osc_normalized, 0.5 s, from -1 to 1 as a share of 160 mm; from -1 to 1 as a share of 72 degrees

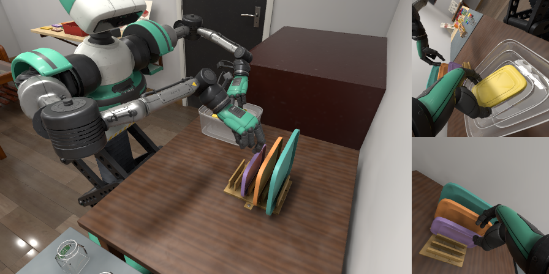R 558 12 978, 19 6 -98, 98 -8 19, 25, tips 15 27 124, 24 67 125, 7 67 126, -10 40 66, -21 40 59. L 398 298 904, 24 -2 -97, 0 100 -2, 69, tips 15 -5 124, 23 -90 125, 6 -88 125, -10 -43 56, -22 -42 51. Base. Camera 740 -557 1427, -40 71 -58, 87 49 0

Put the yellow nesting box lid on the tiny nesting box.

[0.052, -0.009, -0.027, -0.042, -0.041, 0.024, 0.48, 0.000, 0.000, 0.000, 0.000, 0.000, 0.000, 0.000, 0.000, 0.000, 0.000, 0.000, 0.000, 0.000, 0.000, 0.000, 0.000, 0.000, 0.000, 0.000, 0.000, 0.000, -0.12, 0.000, 0.000, 0.000, 0.000, 0.000, 0.000, 0.000, 0.000, 0.000, 0.000, 0.000, 0.000, 0.000, 0.000, 0.000, 0.000, 0.000, 0.000]
